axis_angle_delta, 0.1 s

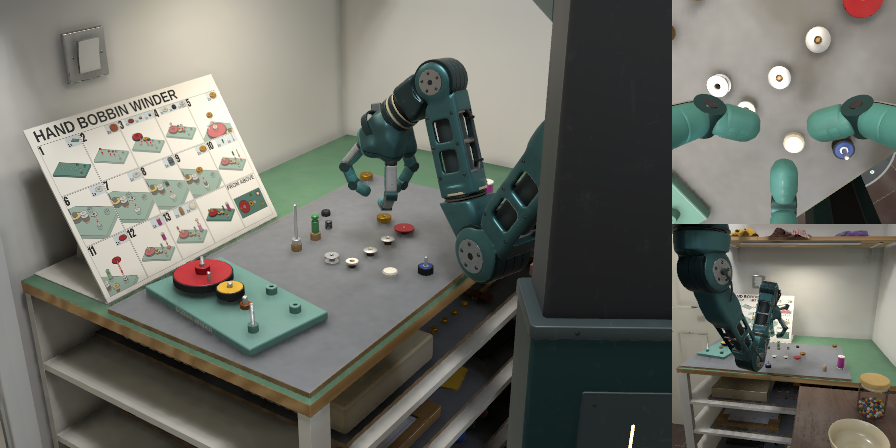R 377 280 119, 15 11 -98, -30 -94 -15, 33, tips 0 -25 136, 22 12 137, -21 12 136. Base. Camera -954 266 664, 91 6 -40, 6 -100 -2

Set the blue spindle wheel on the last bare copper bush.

position: -1.9 -3.4 -1.7; rotation: 0.09 0.29 -0.95 8.9; gripper: 3.3; thumb: 0.0 0.0 0.0; index: 0.0 0.0 0.0; middle: 0.0 0.1 0.0
base: 0.0 0.0 0.0
